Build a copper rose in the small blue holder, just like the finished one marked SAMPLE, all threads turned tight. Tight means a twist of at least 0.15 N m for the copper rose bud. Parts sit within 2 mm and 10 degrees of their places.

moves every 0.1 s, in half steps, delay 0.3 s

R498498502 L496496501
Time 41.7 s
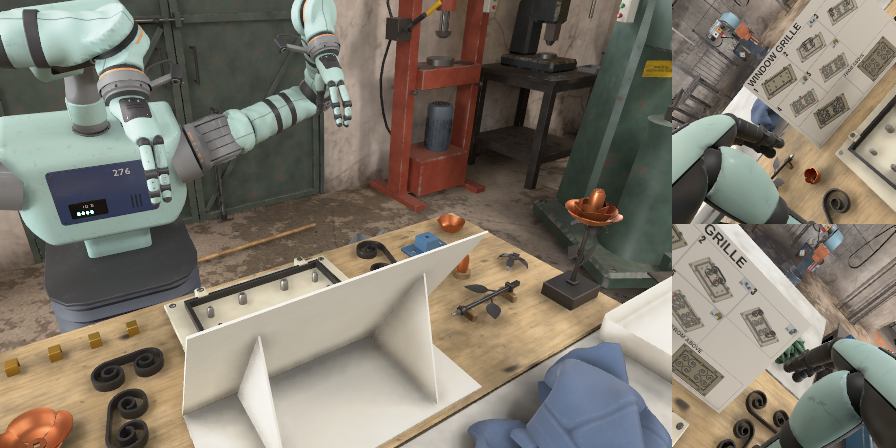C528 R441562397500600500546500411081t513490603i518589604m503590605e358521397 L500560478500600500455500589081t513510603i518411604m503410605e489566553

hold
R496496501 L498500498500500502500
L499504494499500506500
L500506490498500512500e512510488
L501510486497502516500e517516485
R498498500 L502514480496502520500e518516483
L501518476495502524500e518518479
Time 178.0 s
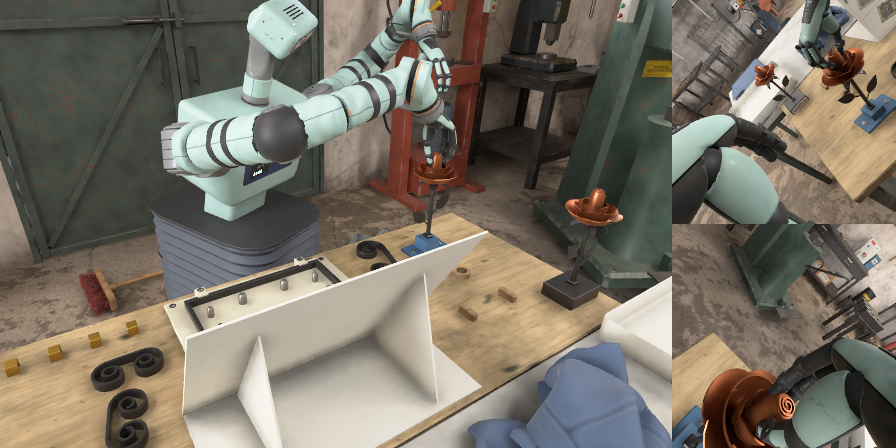C528 R558586488500600500589500545018t512523604i518554606m503554605e480555433 L563560554500600500450500586077t513506604i518416605m503416605e533554634

R498496500498598500500
R498496500498598500500
R496496501498598500500
R496496501498596500500
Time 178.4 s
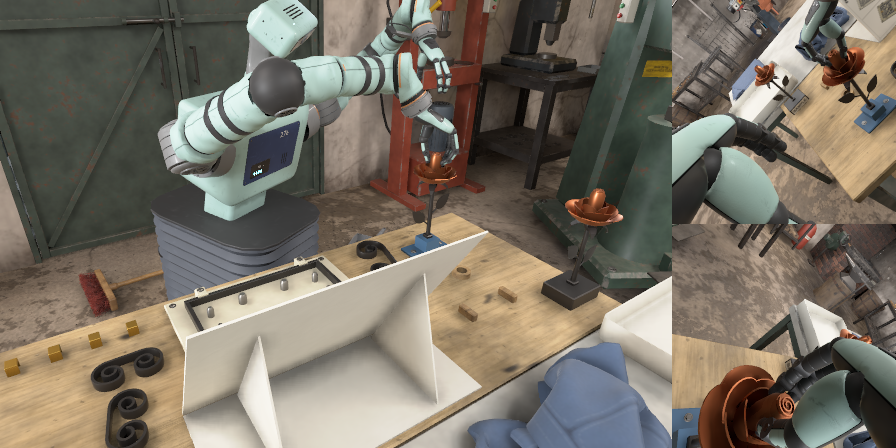C528 R558586488499600501596501472017t512524604i518554605m503554605e478538442 L563560554500600500450500586077t513506604i518416605m503416605e533554634

R496496501498586500500
R496496501498572500500t502509498i500493498m500497499
R496496501498548500500t500503500i500498500m500499500
R498496502498526500500t500499500i500501500m500501500
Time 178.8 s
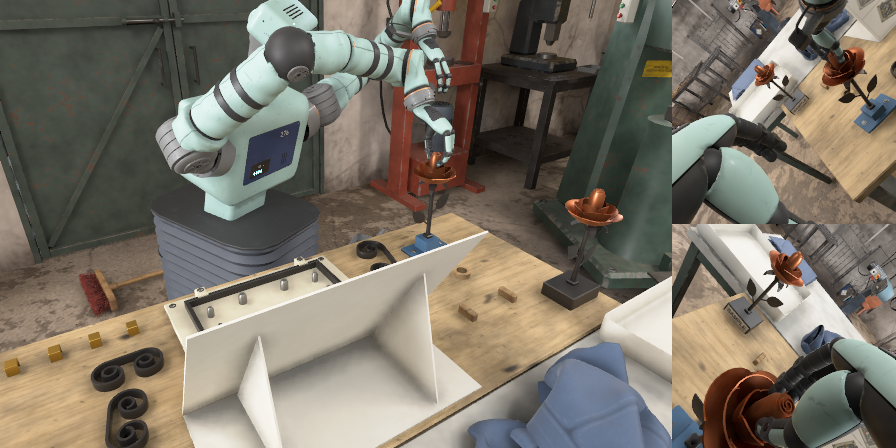C528 R558586488500600501553501415017t513524604i518554605m503554605e482529464 L563560554500600500450500586077t513506604i518416605m503416605e534554634

R496496499t500499500i500502500m500502500
Rt501498500i500502500m500502500
Rt501498500i500502500m500503500
Rt500497500i499503500
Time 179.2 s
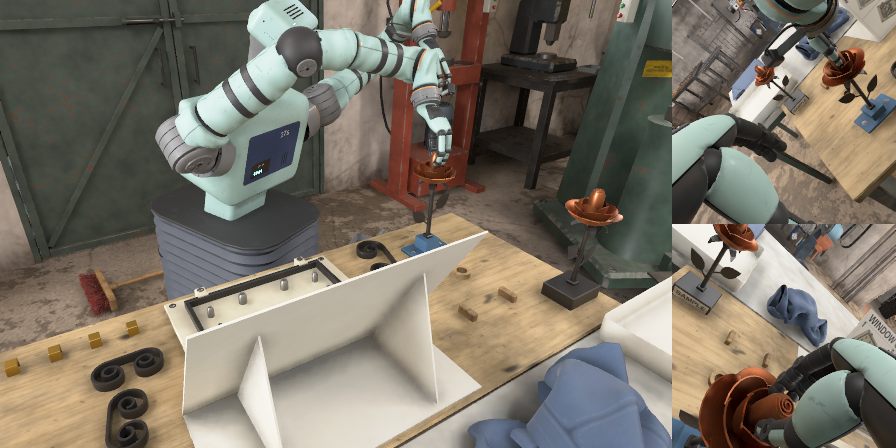C528 R558586488500600500523500403020t512522605i518555606m503555605e485530477 L563560554500600500450500586077t513506604i518416605m503416605e534554634

Rt500499500
R498498500502496500500i500501500
R496498499502488500500i500501500m500501500
R496496499500474500500t500499500
R496496499500456500500m500501500
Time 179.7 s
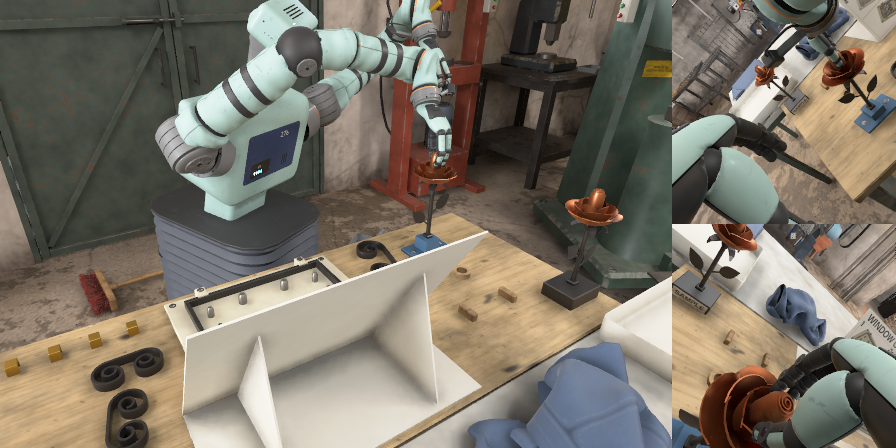C528 R558586488500600500524500403026t513520604i518559606m503558605e485530478 L563560554500600500450500586077t513506604i518416605m503416605e534554634

R496498499500432500500
R496498499500412500500
R496496497500404500500
R496496497502404500500m500501500
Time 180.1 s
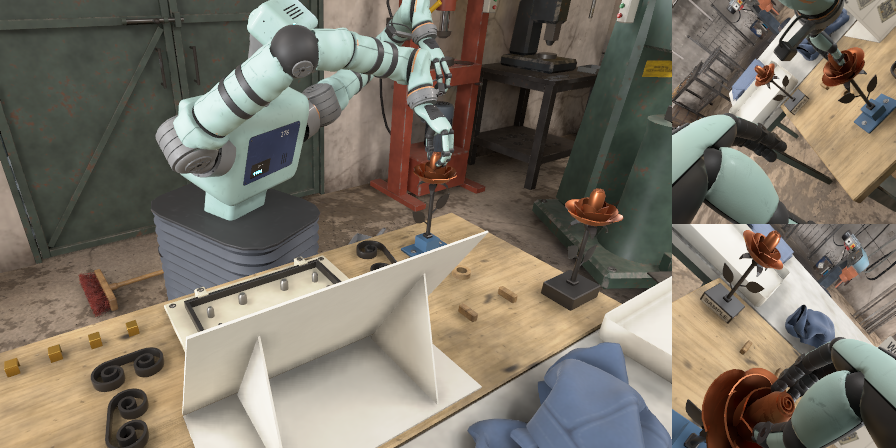C528 R558586488500600500549500413027t513519604i518559606m503559605e483529471 L563560554500600500450500586077t513506604i518416605m503416605e534554634

R498498500502404500500e486558406
R498498500502402498500
R496496499502402498500
R496498497502404500500
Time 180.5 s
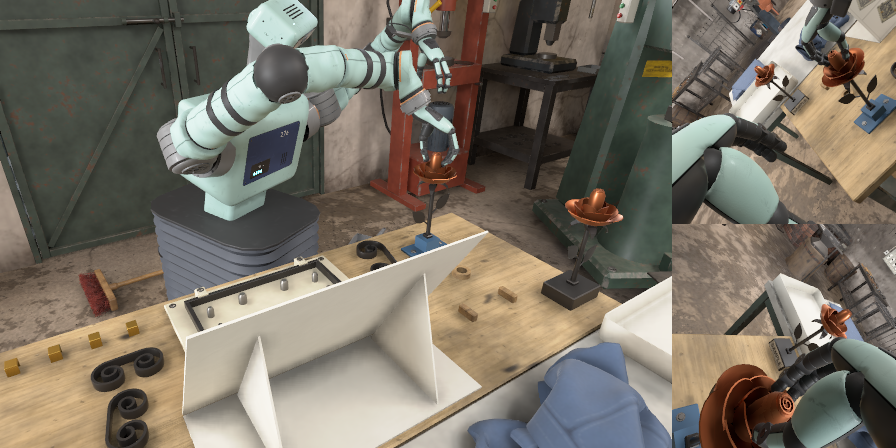C528 R557586488499600499595501468028t513519604i518559606m503559605e479534449 L563560553500600500450500586077t513506604i518416605m503416605e534554634

R499498496502404500500
R498500498502404500500t500503500i500495499m500498500
R498500500502412500500t500505500i500493499m500495500
R498498502502426500500t500505500i500494500
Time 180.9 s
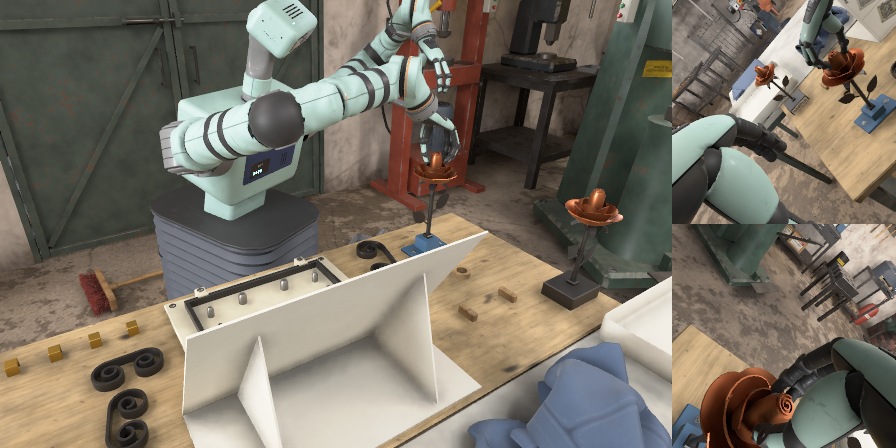C528 R557585488500600499591501541028t513519604i518559606m503560605e478550434 L563560554500600500450500586077t513506604i518416605m503416605e533554634

R496498501502450500500t500505500i500500501m500495500
R496498499500474500500t500499500i500501500m500495500
R496498499500494500500m500495500
R496498499500510500500t500503499i500495499m501500500
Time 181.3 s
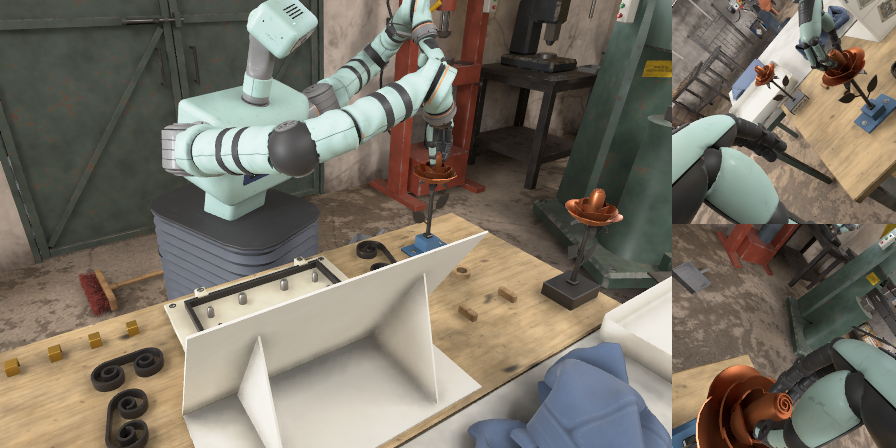C528 R558585488500600500550500586021t513522605i518555606m503556605e485562436 L563560554500600500450500586077t513506604i518416605m503416605e533554634

R496498499500526500500t500510497i500492498m501500499
R498496500500544500500t500511497
R496496499498568500500t501511498i500493498m500498499
R496496499500588500500t503511498i499492498
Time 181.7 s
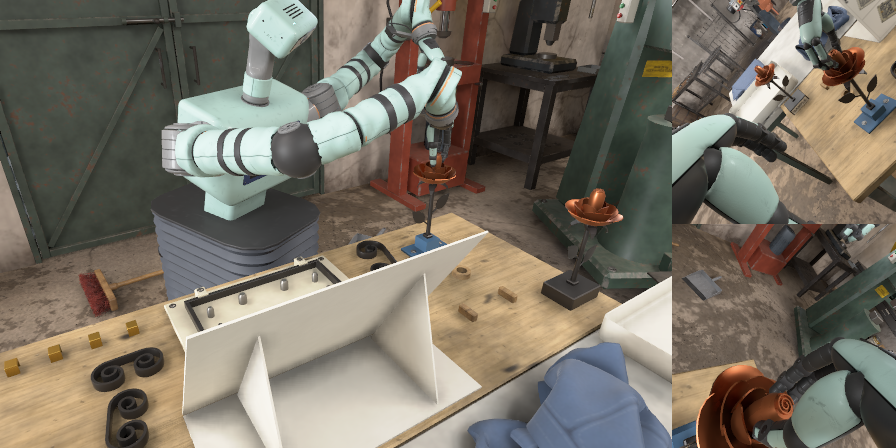C528 R558586488500600500550500587020t513522605i518555606m503553605e486563437 L563560554500600500450500586077t513506604i518416605m503416605e533554634

R496496501500596500500t504512497i499491498m500497499e475422505
R496496501500598500500t504513496i499490497m500497499
R498496500500598500500t504514496i499489497
R498496502498596500500
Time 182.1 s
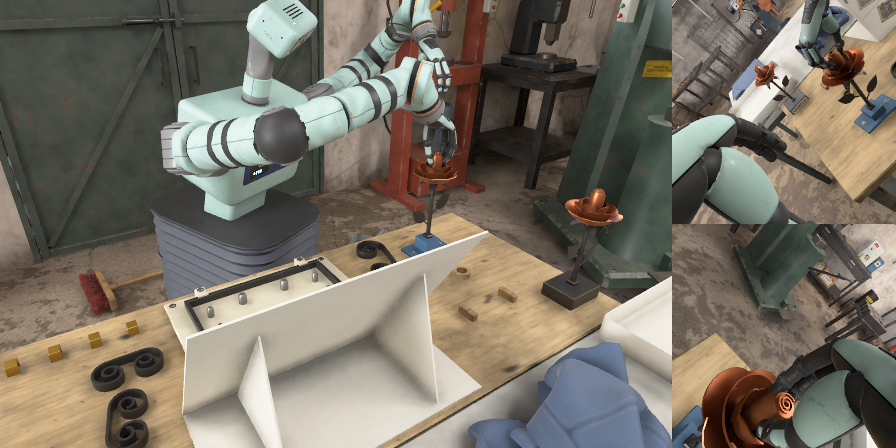C528 R558586488499600500588501547017t511524604i518554606m504553605e480556433 L563560554500600500450500586077t513506604i518416605m503416605e533554634

R496496501498598500500m500497499
R496496499498598500500
R498496500498598500500
R498496502498596500500
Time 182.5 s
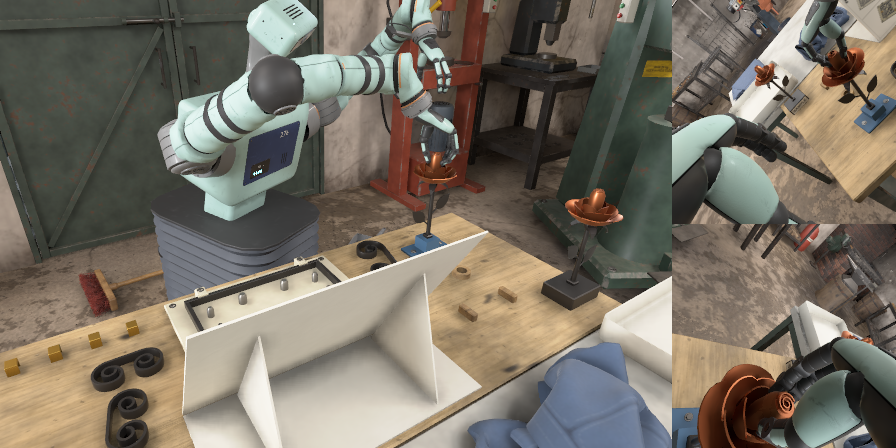C528 R558586488499600500597501474017t512524604i518554606m503553605e478538443 L563560554500600500450500586077t513506604i518416605m503416605e533554634

R496496501498586502500
R496496501498572502500t504510497i499492497m500498499
R496496501498550500500t501503499i500497499m500499499
R496496501500526500500t500499500i500501500m500501500
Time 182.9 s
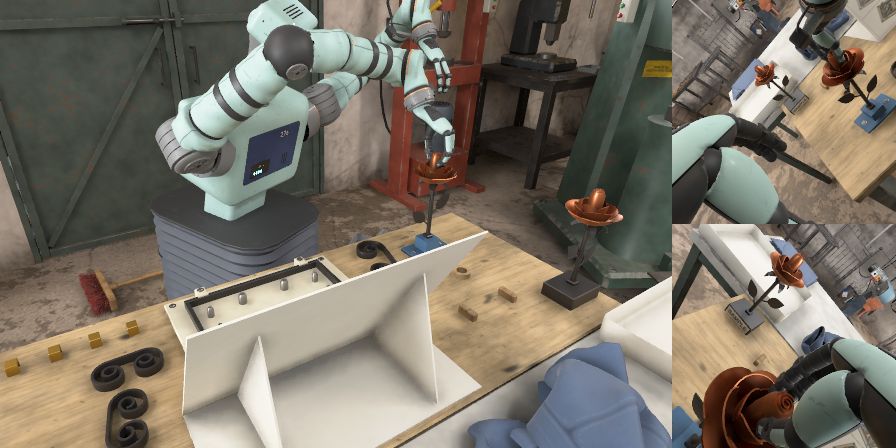C528 R558586488500600501554500416017t512524604i518554606m503553605e481528465 L563560554500600500450500586077t513506604i518416605m503416605e534554634

R496496501500506500500t500499500m500502500e513516498
R496496501500492500500t500498500i500502500m500502500e507512483
R496498499500474500500t500498500i500502500m500503500e500504469
R498498500500456500500t500496500i500504500m500504500
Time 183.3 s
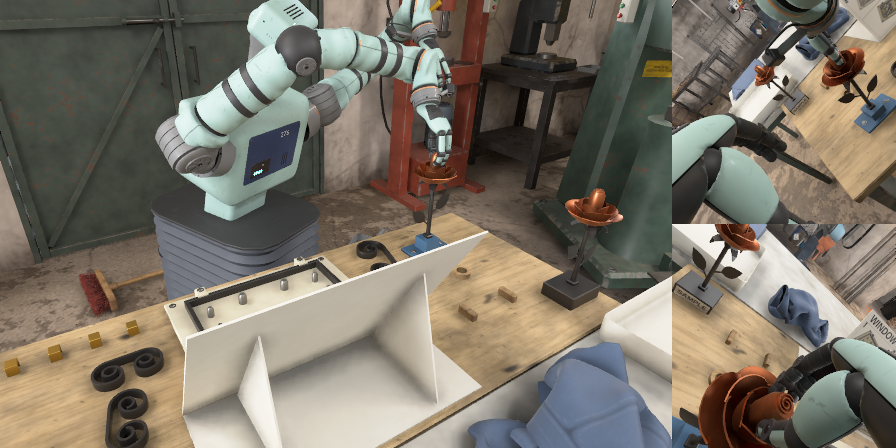C528 R558586488500600500525500403019t511523604i518555606m503554605e484529477 L563560554500600500450500586077t513506604i518416605m503416605e534554634

R496498499500432500500t501498500
R496498499500412500500i500503500
R496496499502404500500
R496496497502402500500i500500499m500501500
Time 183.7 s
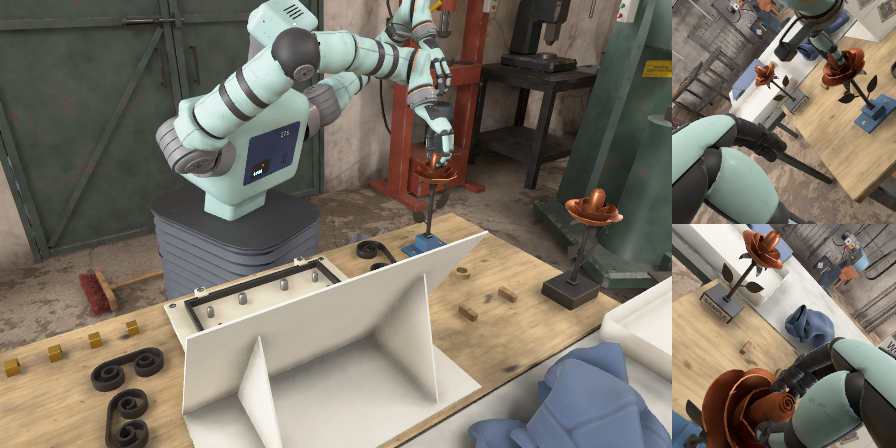C528 R558586488500600500549500413025t511520604i518559606m503557605e484530470 L563560554500600500450500586077t513506604i518416605m503416605e534554634

R496498497500402500500
R498498500500402500500
R498498500502404498500
R496498497502404500500
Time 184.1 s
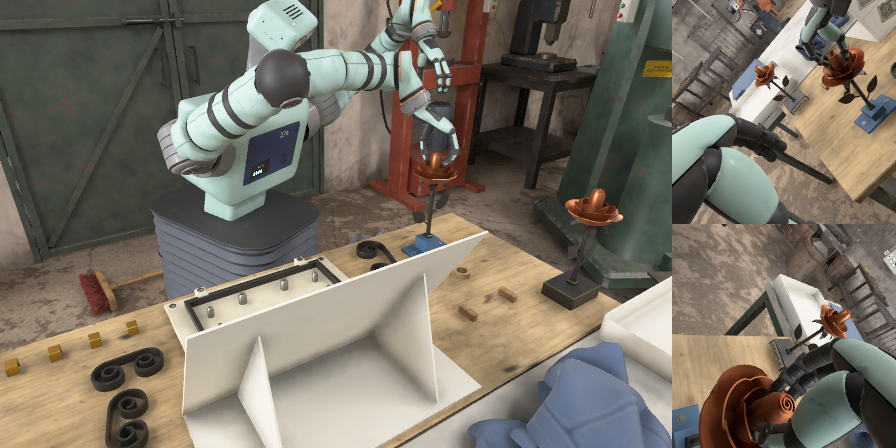C528 R558586488499600499595500468027t512520604i518560605m503559605e480536448 L563560553500600500450500586077t513506604i518416605m503416605e534554634

R496498497502402500500
R498498498502404500500t501502500i500499500m500498500
R498500500502412500500t501505500i500496500m500496500
R498498502502426500500
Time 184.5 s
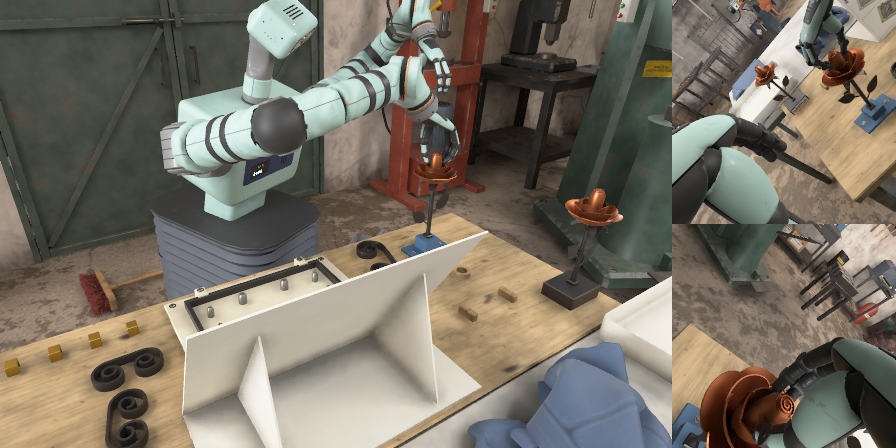C528 R557585488500600498591501541028t512519604i518560605m503559605e479552434 L563560554500600500450500586077t513506604i518416605m503416605e533554634

R498498502502450500500t500504500i500496500m500496500
R496498501502474500500t500498500i500496500m500496500
R496498499500490500500m500496500
Ri500501500m500496500
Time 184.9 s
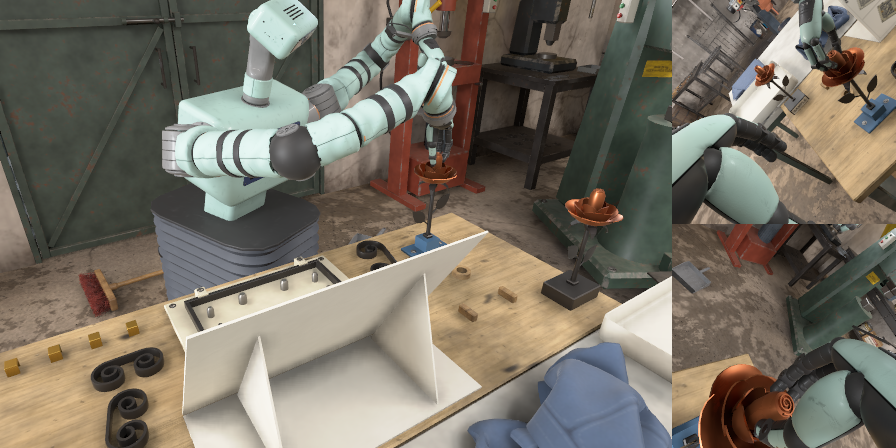C528 R558586488500600500550500586021t513523604i518557605m503556605e485564436 L563560554500600500450500586077t513506604i518416605m503416605e533554634

Rm500496500
Rt500501500i499500500m500500501
Rt500505499i499496499m500500499
R496496499500504500500t501509498i499493499m500499499
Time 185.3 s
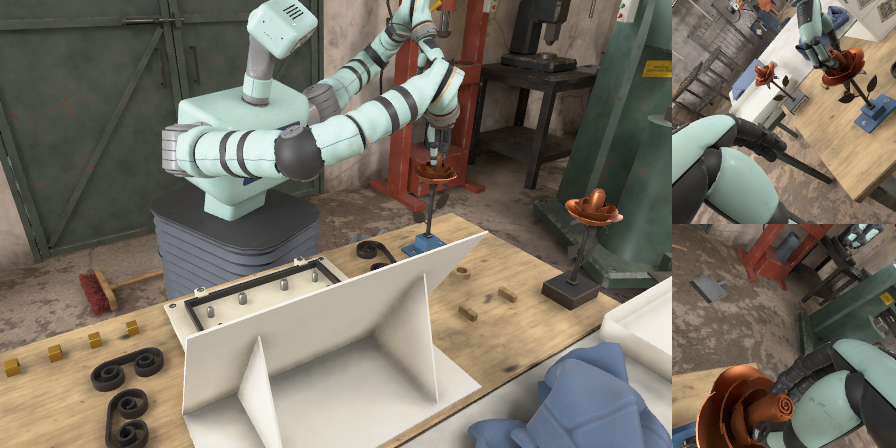C528 R558586488500600500543500590021t513520604i518555605m503552605e487565438 L563560554500600500450500586077t513506604i518416605m503416605e533554634

R496496499500512500500t501512497i500493498m500497498
R496496499500530500500t501513497i500492498m500496499
R496496499500546500500t502515496i500490497m501495498
R494496499500552500500t503516495i499489496
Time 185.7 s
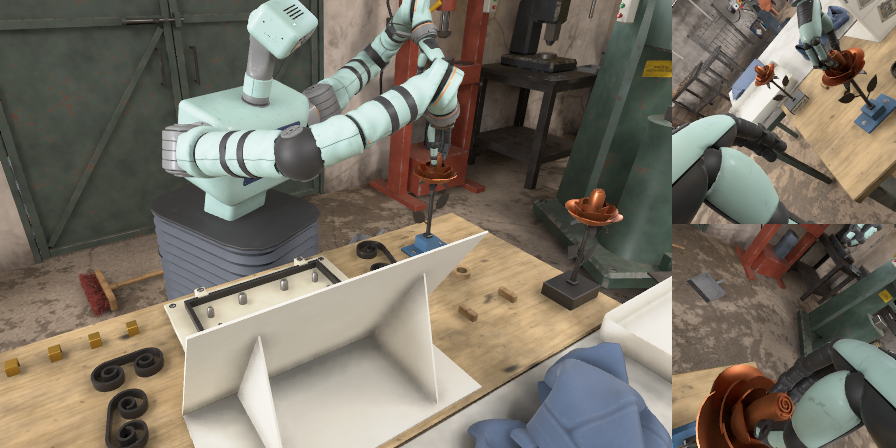C528 R558586488500600500546500589018t513522604i517554605m503552605e487565438 L563560554500600500450500586077t513506604i518416605m503416605e533554634

R496496499500554498500t503518495i499488496m501493498
R496496501500554498500t504520493i499486495m500492497
R496496501500554500500t504522492i499485495e484456501
R496496499500554500500t505524491i499484494m500491496
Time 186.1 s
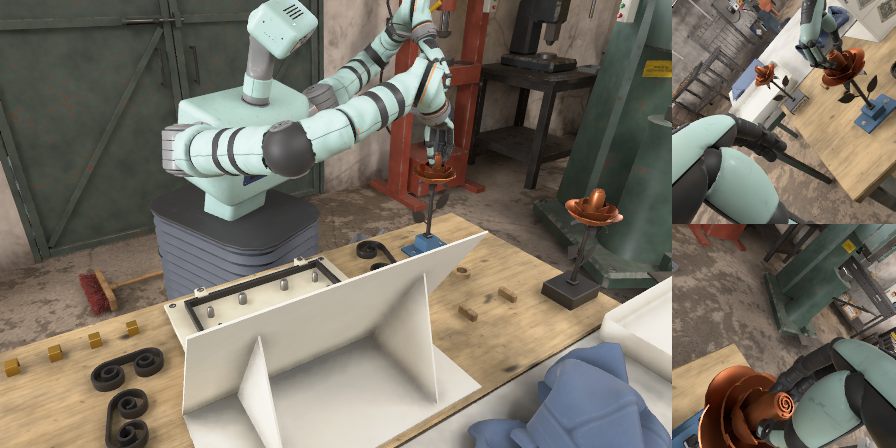C528 R558586488500600500573500568016t512524604i518553605m504551605e483562434 L563560554500600500450500586077t513506604i518416605m503416605e533554634

R496496499500552500500
R496496501500552500500
R498496502500554500500
R498496502500554500500
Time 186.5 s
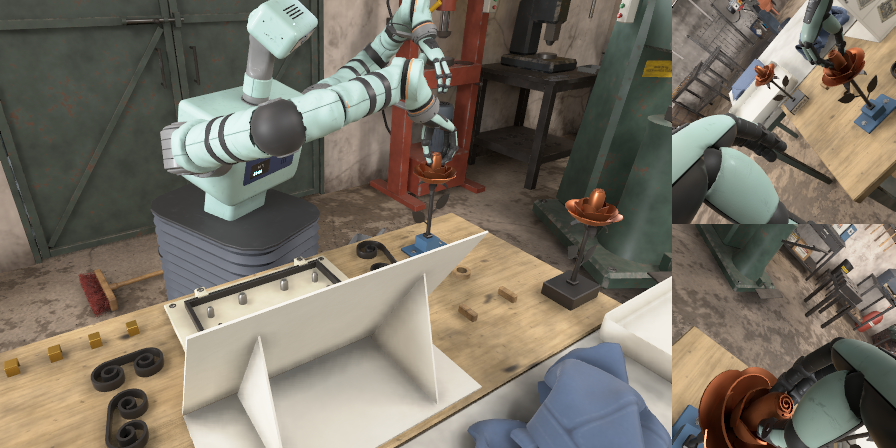C528 R558586488500600500595500532015t511524604i517553605m503551605e479552433 L563560554500600500450500586077t513506604i518416605m503416605e533554634

R496496501500554500500
R496496499500556500500
R496496501500556502500
R496496501498554502500
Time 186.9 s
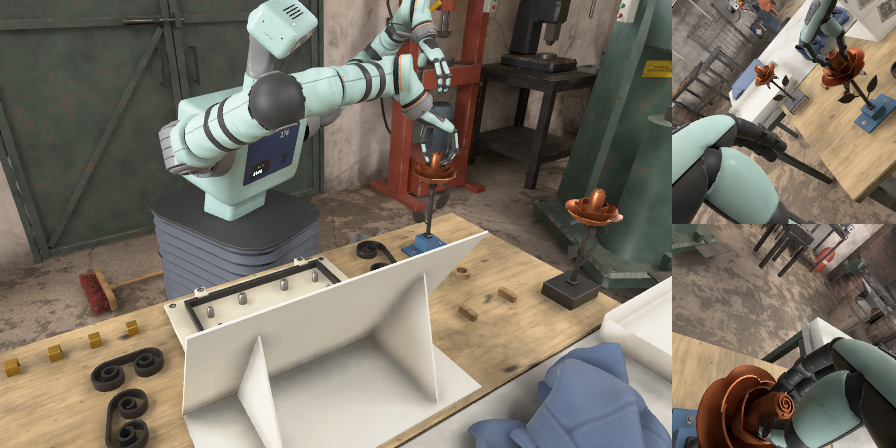C528 R558586488500600500600500492015t511524604i517553605m503551605e478543438 L563560554500600500450500586077t513506604i518416605m503416605e533554634

R498496502498554500500
R496496501500554500500
R496496501500554500500t507524491m501492497
R496496501500554502500
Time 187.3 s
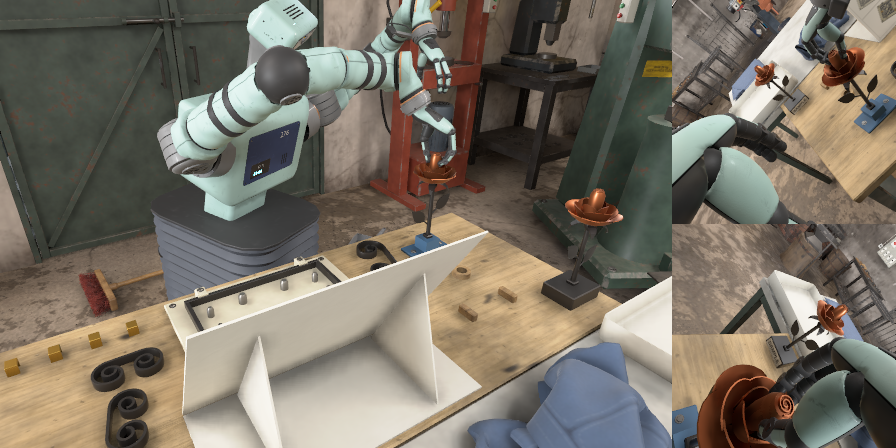C528 R558586488500600500587500451015t511524604i517553605m503551605e479535449 L563560554500600500450500586077t513506604i518416605m503416605e533554634

R496496501500554502500
R498496502500554500500
R495496503500554500500t509524491m500491496
R495496503500544502500
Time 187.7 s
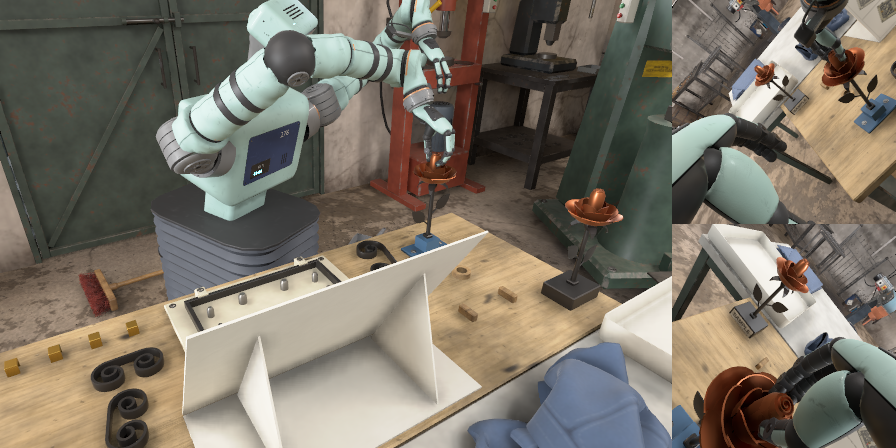C528 R558586488500600500560500420016t510524604i518553605m504551605e482530462 L563560554500600500450500586077t513506604i518416605m503416605e534554634

R496496501500528502500
R495496503500514500500t511524491
hold
R496496501500502500500
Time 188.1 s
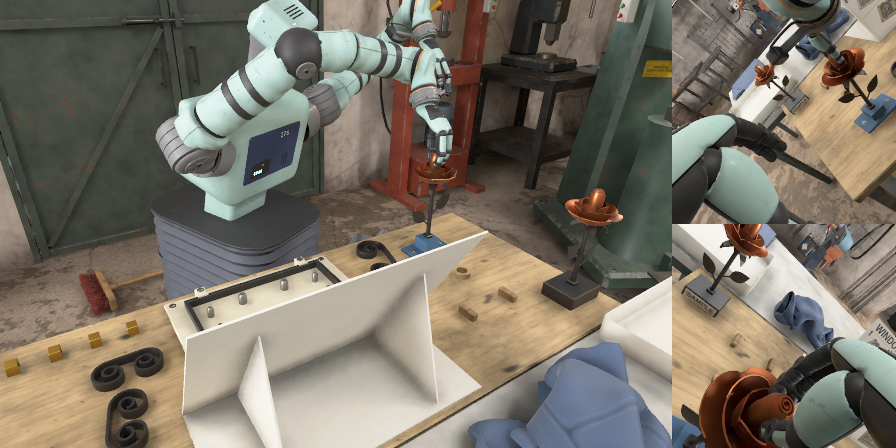C528 R558586488500600500529500404015t509524604i518552605m503552605e485530474 L563560554500600500450500586077t513506604i518416605m503416605e534554634

Rt512524491
Rt510520494i499487496m500493497
Rt504508499i500495499m500497499
Rt500499500i500501500m500501500
Rt500499500
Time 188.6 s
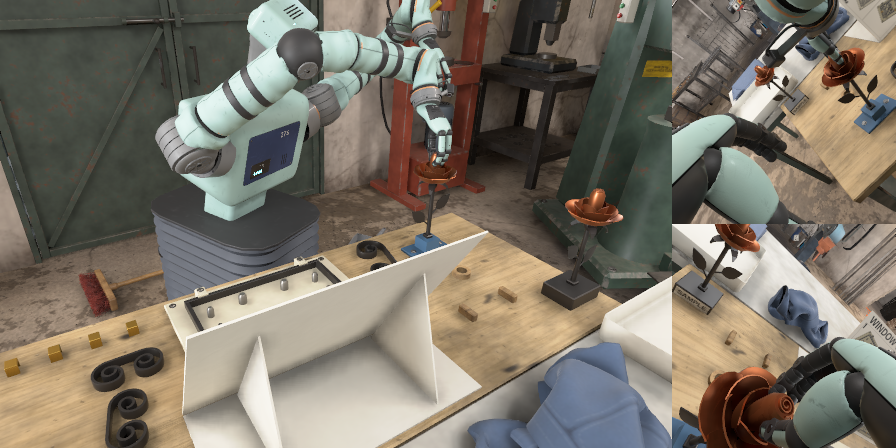C528 R558586488500600500525500403016t509524604i518553605m503552605e485530476 L563560553500600500450500586077t513506604i518416605m503416605e534554634

Rt500498500i499502500m500502500
Rt501498500i500502500m500502500
Rt501495500i500505500m500506500
Rt503496500i500506500m501507499
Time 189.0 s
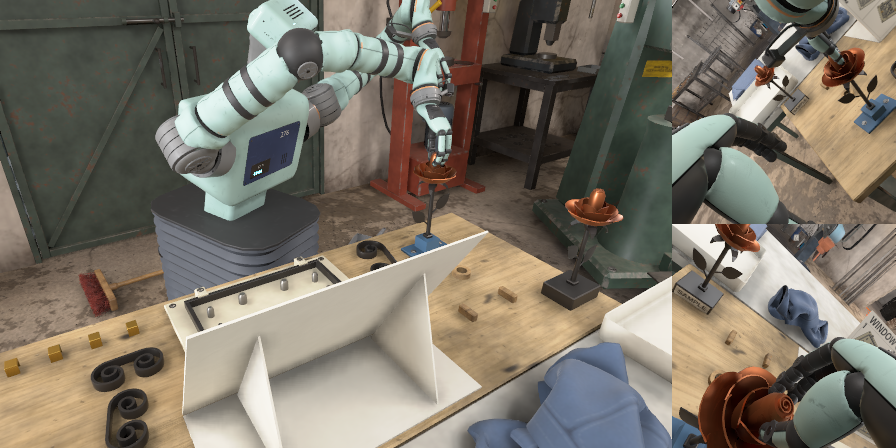C528 R558586488500600500525500403019t508522604i518554605m503553606e485530476 L563560554500600500450500586077t513506604i518416605m503416605e533554634

Rt503498500m501504499
Ri500501500
Rt502501500i500499500
hold
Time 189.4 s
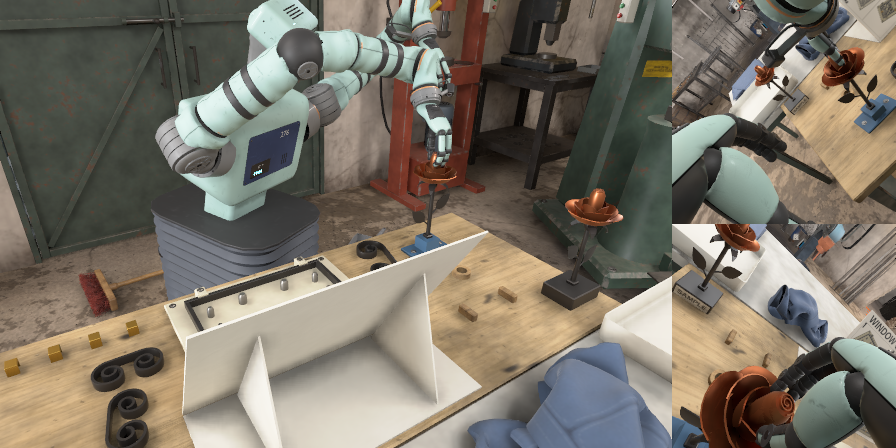C528 R558586488500600500525500403028t509519604i518559605m503558606e485530476 L563560554500600500450500586077t513506604i518416605m503416605e534554634

hold
R496496499500494500500
R496496499500488500500
R496498499500480500500
R496498499500466498500
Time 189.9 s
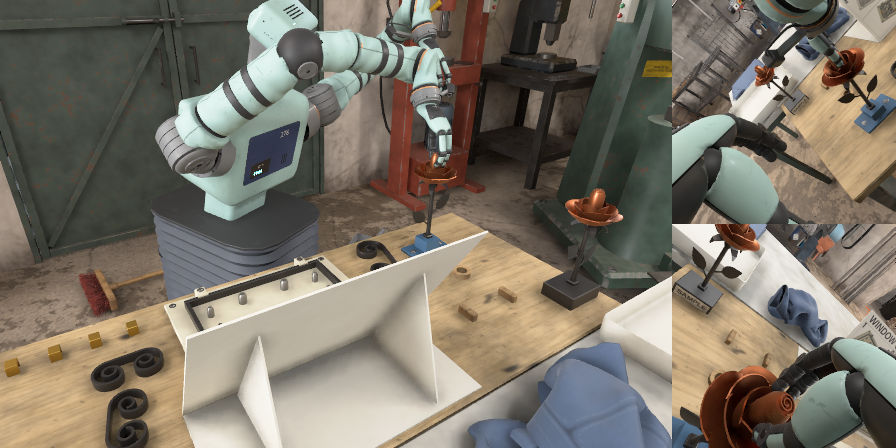C528 R558586488500600500526500403028t512519604i518560605m504560605e485530476 L563560554500600500450500586077t513506604i518416605m503416605e534554634

R496498499502438500500
R496498497502414500500
R496496497500402498500
R496496499500400500500
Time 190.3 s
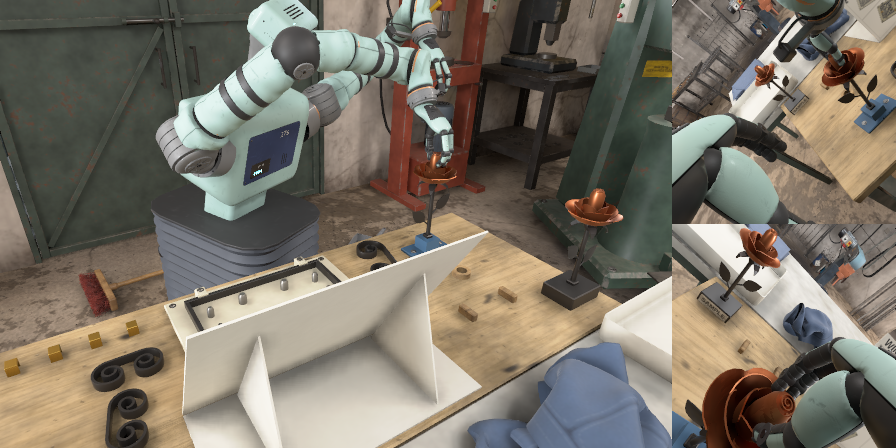C528 R558586488500600500547500412028t512519604i518560605m504560605e484529471 L563560554500600500450500586077t513506604i518416605m503416605e534554634

R498498500502400500500
R498498500502406498500t500502500i500497500m500498500
R498496498502438498500t500504500i500495500m500496500
R498496498502474500500t500504500i500495500m500496500
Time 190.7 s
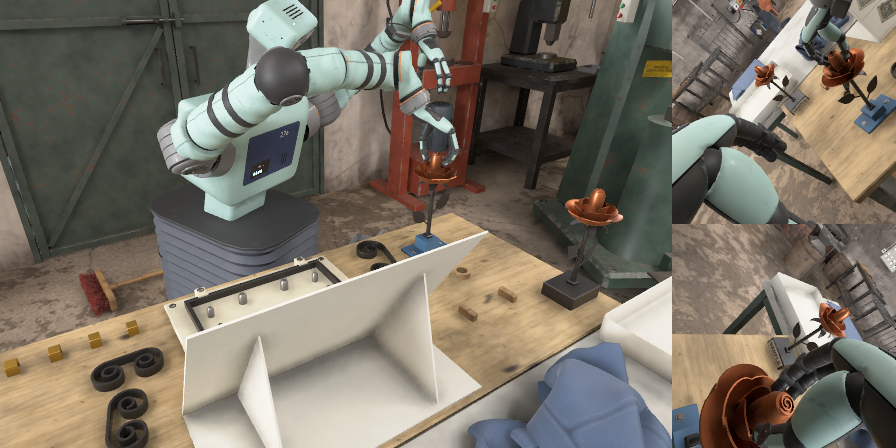C528 R557586488499600499595500467028t512519604i518560605m504560605e480535448 L563560553500600500450500586077t513506604i518416605m503416605e534554634

R496498499500490500500t500504500i500495500m500496500
R496498501500494500500t500499500i500499500m500496500
Rm500496500
Rt500501500i500498499m500501500
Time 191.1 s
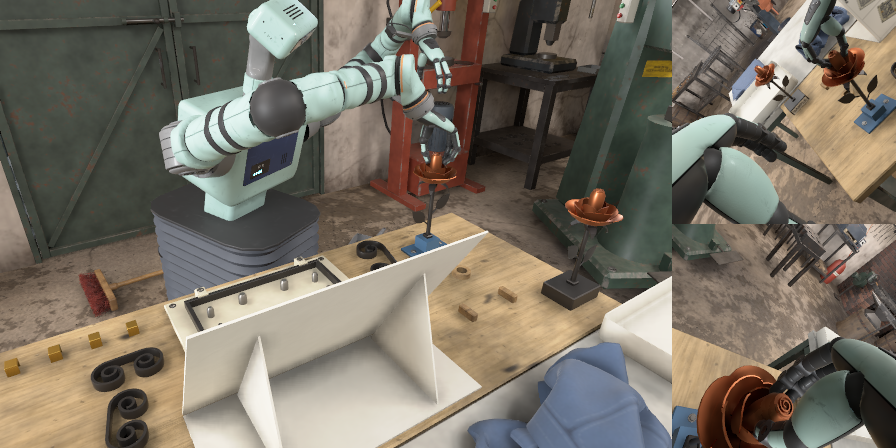C528 R558586488500600500600500506022t513522604i518556606m504556605e479545437 L563560553500600500450500586077t513506604i518416605m503416605e533554634

Rt501510498i500493498m500499499
Rt502516496i499489497m500497498
Rt501514496
R496496499500506500500
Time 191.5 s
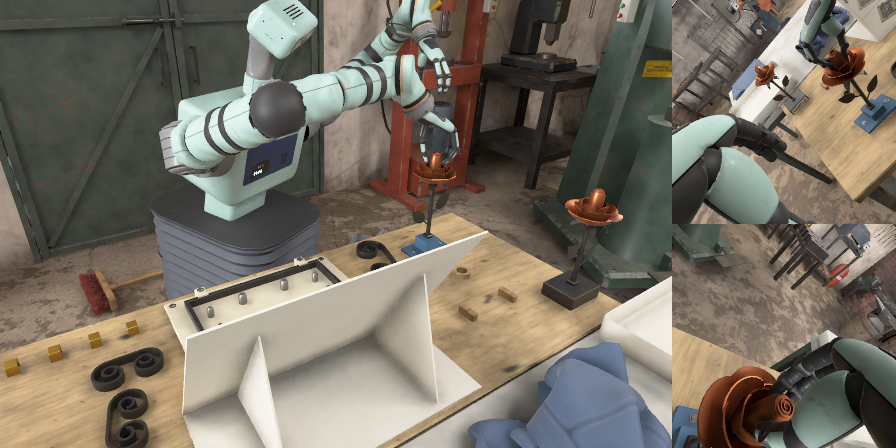C528 R558586488500600500600500508021t512521604i518554605m504555605e478546437 L563560554500600500450500586077t513506604i518416605m503416605e533554634

R496496497500512498500t501515495i500489496m500495498
R498496500500522498500t502516495i500488496
R498496500500532500500t503517495
R496496499500536500500
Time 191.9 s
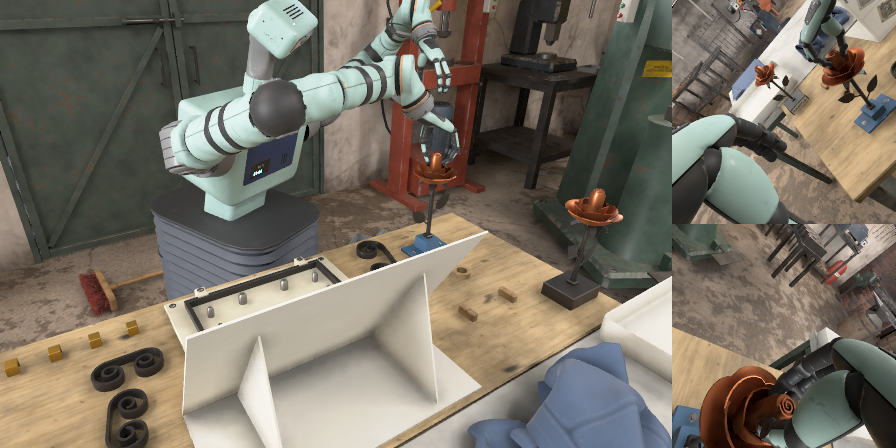C528 R558586488500600500600500505017t512524604i518553605m504554604e478546437 L563560554500600500450500586077t513506604i518416605m503416605e533554634

R496496499500536500500m500494498
R496496499500536500500t506520493i498487495m500493498
R496496499500536500500t508522492i498486494
R496496499500536500500t509523491i498485494m500492497
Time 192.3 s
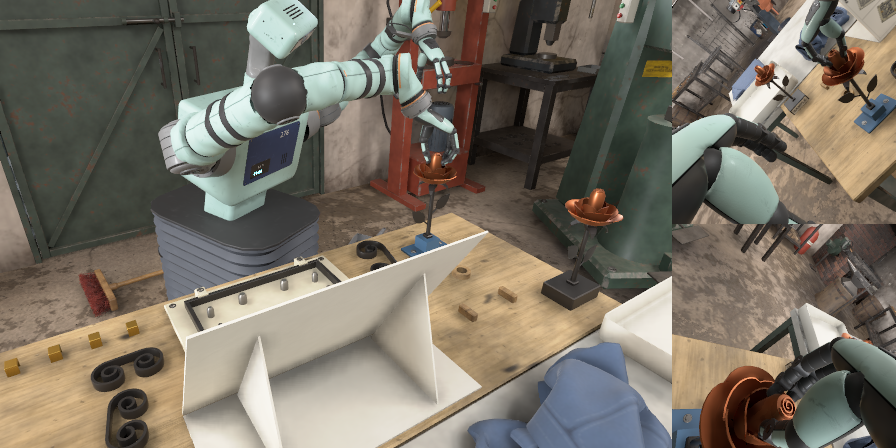C528 R558586488500600500598500481016t509524604i519552605m503554604e479541441 L563560554500600500450500586077t513506604i518416605m503416605e533554634

R496496499498536500500t511523492
R496496499498526500500
R496496499500518500500t513522492
R496496497500514500500t514522491
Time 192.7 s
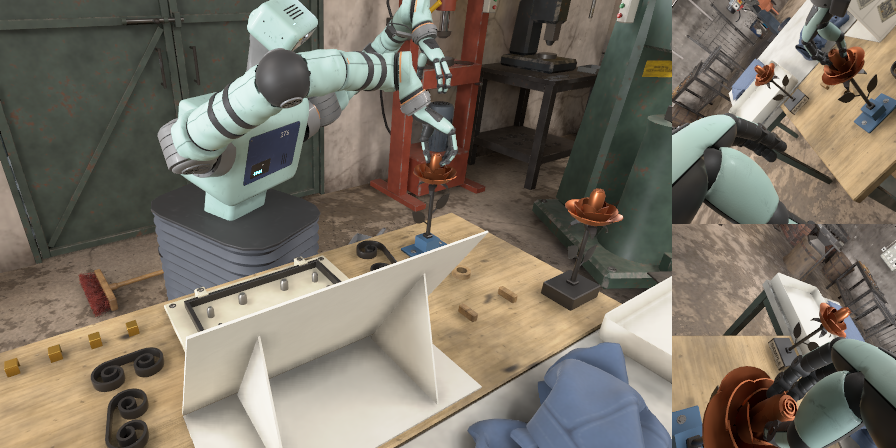C528 R558586488500600500589500455015t506525603i520551605m503555605e480536448 L563560554500600500450500586077t513506604i518416605m503416605e534554634

R496496497500512500500
R496496499500512500500t515523491m501491496
R496496499500514500500
R496496497500518500500t516523491i497485494
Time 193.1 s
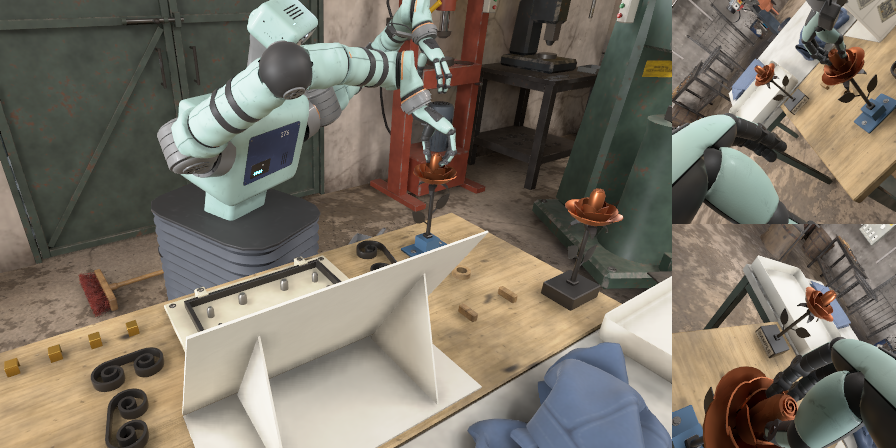C528 R558586488500600500583500444014t506526603i520551605m503555605e480533452 L563560554500600500450500586077t513506604i518416605m503416605e534554634

R496496499500520500500
R494496499500516500500
Rt517523491
hold
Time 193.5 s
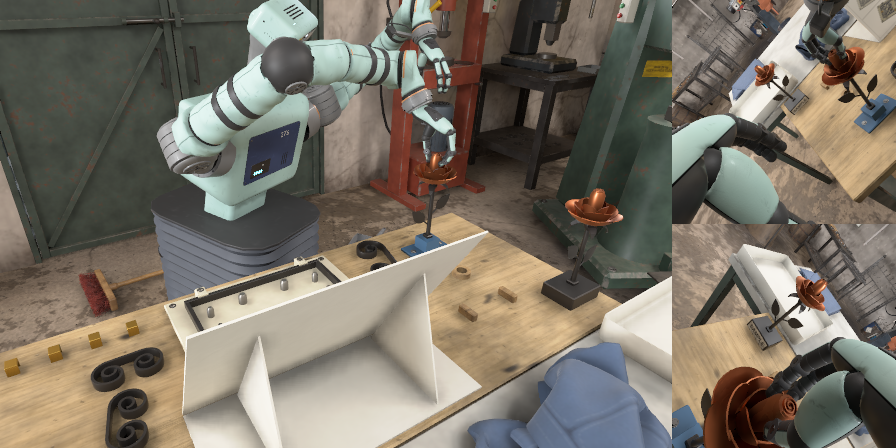C528 R558586488500600500576500435015t507526603i520551605m503554605e481532456 L563560554500600500450500586077t513506604i518416605m503416605e534554634

hold
Rt510513496i497491496m500495498
R496496499t500501500i500499500m500499500
Rt499499500i500501500m500501500
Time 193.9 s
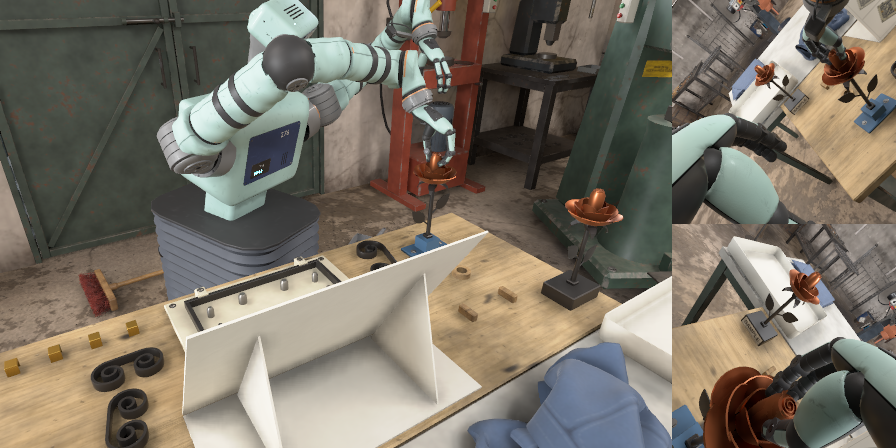C528 R558586488500600500573500431015t508525604i520551605m503554605e481531458 L563560554500600500450500586077t513506604i518416605m503416605e534554634

Rt499499500i500501500m500501500
Rt500499500i500502500m500502500
Rt501498500i500502500m500503500
Rt503496500i499506500m500504500
